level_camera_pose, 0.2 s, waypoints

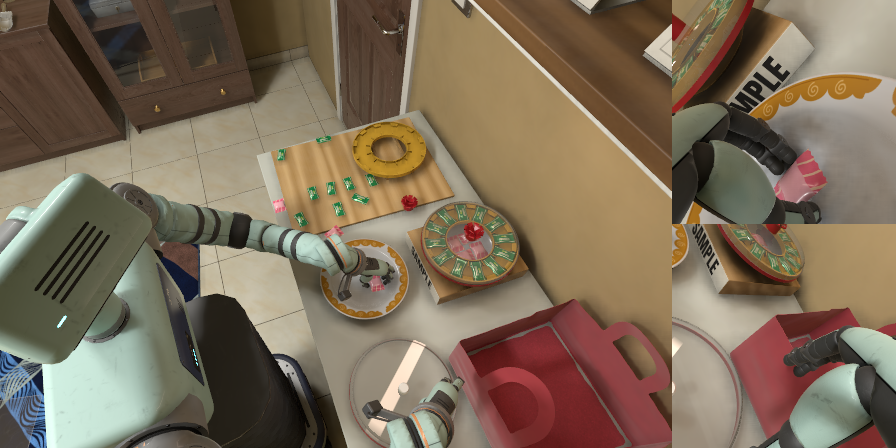R 133 774 119, 0 100 0, 70 0 71, 81, tips 13 -10 103, 18 89 104, 3 90 105. L 53 932 430, 0 100 0, -96 0 -27, 34, tips 12 -17 104, 18 -63 105, 3 -63 105. Base. Camera 955, -4 84 55, 100 5 0
R533693280500600500570500571081t500500500i500500500m500500500 L513733357500600500404500473034t500500500i500500500m500500500 B500500500

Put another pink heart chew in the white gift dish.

L513728358500600500402500478043t500508500i500493500m500493500
